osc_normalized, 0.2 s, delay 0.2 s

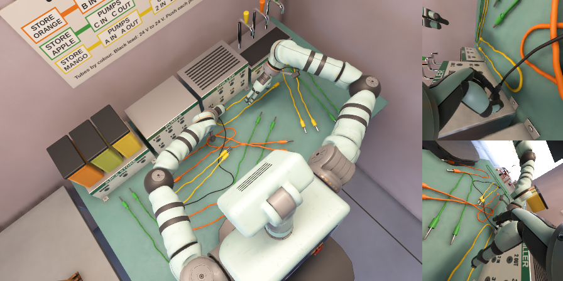R 452 -330 147, 12 1 -99, 0 100 1, 81, tips 13 -10 103, 18 89 104, 3 90 105. L 563 -185 39, 55 -2 -84, 3 100 0, 2, tips 18 -29 90, 15 -48 93, 5 -38 54. Base. Camera 54 115 1104, 36 -17 -92, -64 -76 -10

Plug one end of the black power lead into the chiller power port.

[0.000, 0.000, 0.000, 0.000, 0.000, 0.000, -1.00, 0.000, 0.000, 0.000, 0.000, 0.000, 0.000, 0.000, 0.000, 0.000, 0.022, -0.002, -0.001, 0.000, 0.054, -0.015, 1.00, 0.000, 0.000, 0.000, 0.001, -0.006, 0.001, 0.000, 0.000, 0.000, 0.000, 0.000, 0.000]
